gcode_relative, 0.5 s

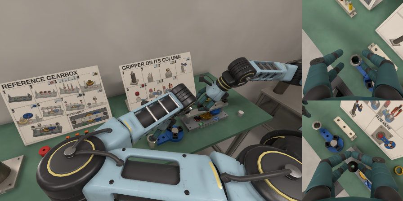R 429 39 151, 33 38 -87, 76 -66 0, 0, tips 19 -9 127, 19 4 125, -19 19 130, -19 -18 130. L 402 289 126, 32 37 -88, 76 -65 0, 42, tips 19 29 131, 19 -29 131, -19 -29 131, -19 29 131. Base. Camera 71 406 588, 70 -27 -66, -38 -93 -3

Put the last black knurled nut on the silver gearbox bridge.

T1 G91 G1 X11.8 Y19.7 Z-16.2 A-0.1 B-0.1 C3.4 S0.0
T2 G91 G1 X0.1 Y0.4 Z-0.2 A0.0 B0.0 C0.0 S42.5
